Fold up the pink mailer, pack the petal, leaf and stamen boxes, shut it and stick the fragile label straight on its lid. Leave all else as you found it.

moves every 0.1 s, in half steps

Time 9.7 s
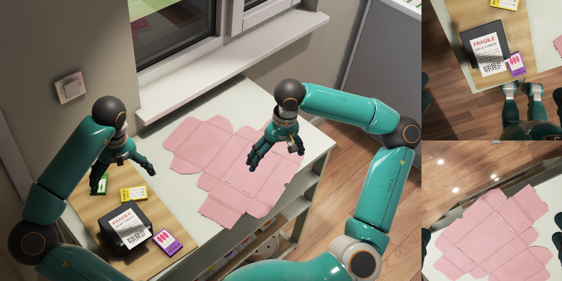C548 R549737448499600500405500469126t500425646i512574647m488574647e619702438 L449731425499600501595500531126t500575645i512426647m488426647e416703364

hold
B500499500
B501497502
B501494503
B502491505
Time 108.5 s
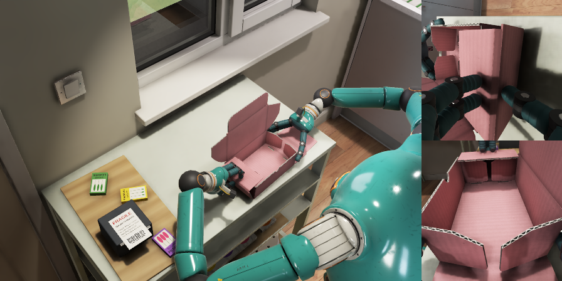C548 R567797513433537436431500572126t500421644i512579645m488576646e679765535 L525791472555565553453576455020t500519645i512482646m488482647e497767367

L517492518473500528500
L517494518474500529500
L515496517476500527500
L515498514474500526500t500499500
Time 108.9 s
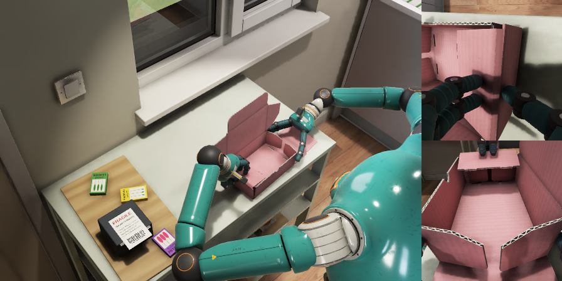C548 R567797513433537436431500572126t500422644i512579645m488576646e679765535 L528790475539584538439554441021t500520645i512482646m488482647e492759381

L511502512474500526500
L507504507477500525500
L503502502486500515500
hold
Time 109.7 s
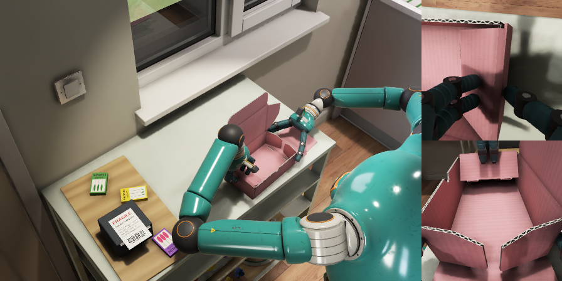C548 R567797513433537436431500572126t500422644i512579645m488576646e679765535 L530792477517597516430524432026t500522646i512479646m488479646e492754400

L504522505479500522500t500503500i500494500m500494500
L502524504479500522500e511488553
L505526503480500520500e513480551
L504526505482500521500e513474551
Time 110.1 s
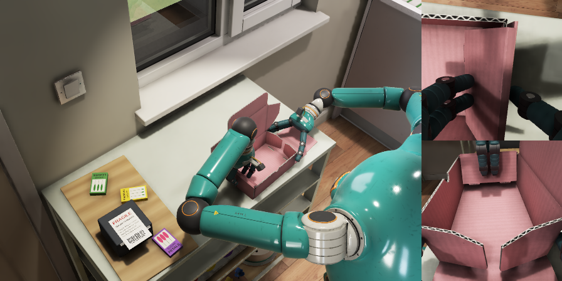C548 R567797513433537436431500572126t500422644i512579645m488576646e679765535 L531797477501600500429501430035t500525646i512474646m488473646e494751412

L502524504483500520500i500500501m500500501e514474549
L502516501488500511500m500501501e509484530
L500504500495500504500i500501501
Li500502500m500502500
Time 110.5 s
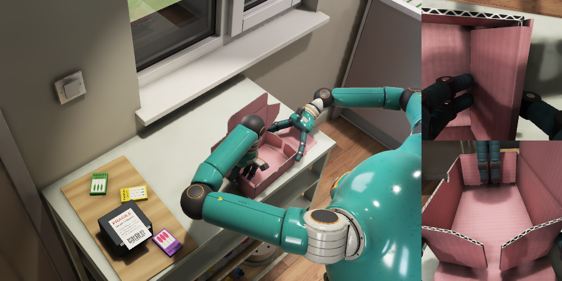C548 R567797513433537436431500572126t500422644i512579645m488576646e679765535 L531801478491599491429488431035t500525646i512473647m488473647e496747419

Lm500502500
Li500502500m500503500
Li500503500
Lt500495500i500501500m500501500
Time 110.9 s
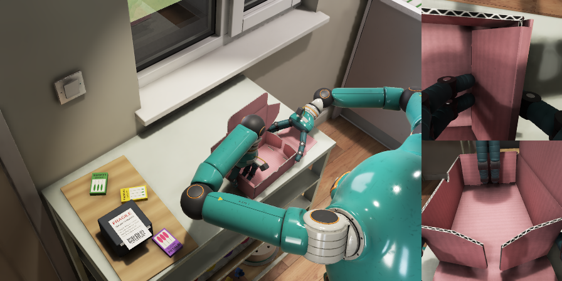C548 R567797513433537436431500572126t500422644i512579645m488576646e679765535 L531801477491599491429488431033t500525646i512475647m488475647e496747419

hold
Lt500495500m500500499
Lt500495500
Lt500494498i500507498m500507498
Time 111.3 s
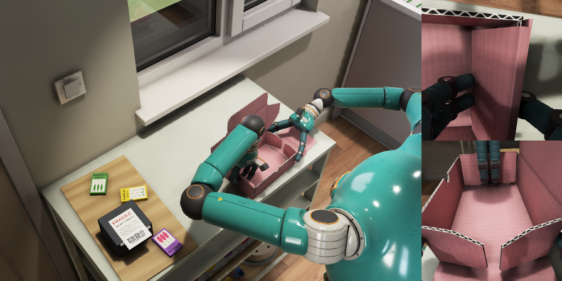C548 R567797513433537436431500572126t500422644i512579645m488576646e679765535 L531801477491599491429488431028t500520646i512475647m488474647e496747418

Lt500482492i500517494m500517495
Lt500472485i500526490m500526491
Lt500471484i500523491m500523491
L503500502505500496500t500474485i500516494m500516494
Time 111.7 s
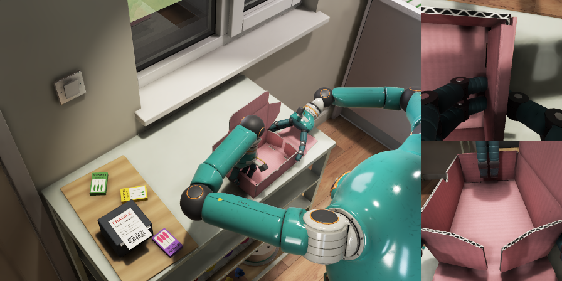C548 R567798513433538436431500573126t500421644i512579644m488576646e679764535 L530801477491599491429488430004t500510642i512490642m488490643e496747418

L502500501510500492500t500476486i500513495
L500500500513500487500t500476486i500514495m500514495
L498498499514500485500m500515494
L498498499514502485500t500477487i500516494
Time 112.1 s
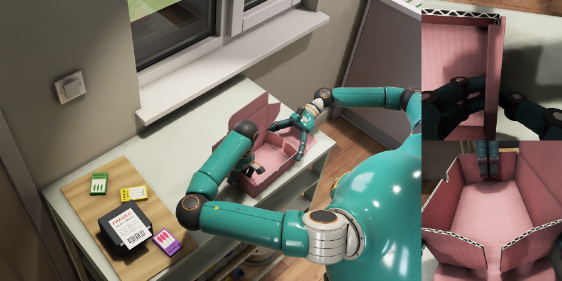C548 R567798513433538436431500573126t500421644i512579644m488576646e679765535 L530801476500600500429501430003t500509641i512488644m488488644e494749411

L498500499514502485500i500516493m500516493
L498500499514500485500t500477487i500518492m500518492
L498500499514500485500
L497500498514500485500
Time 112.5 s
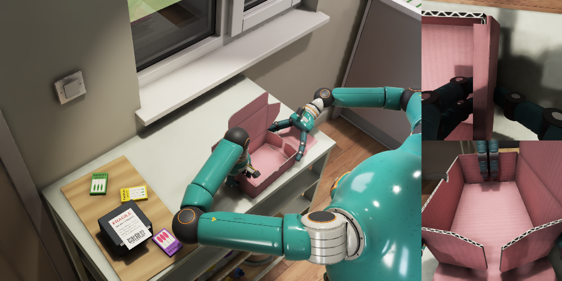C548 R567798513433537436431500573126t500421644i512579644m488576646e679765535 L529801476511599511429516431003t500508641i512488644m488488645e492750403

L498500496513500487500
L497500498513500487500
L497500498513500487500
L497500498509500489500t500479488i500520490m500520490
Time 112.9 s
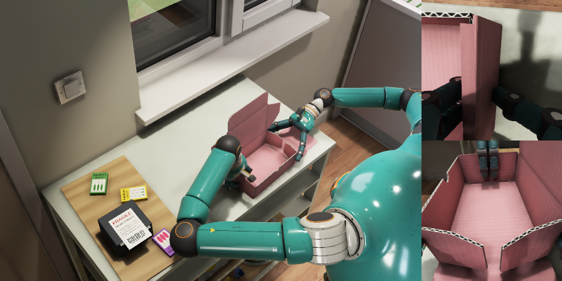C548 R567798513433537436431500573126t500421644i512579644m488576646e679765535 L529801476521596520431529433002t500507641i512487645m488487645e491752394

L498500499504500493500
hold
hold
L502500508492502509500
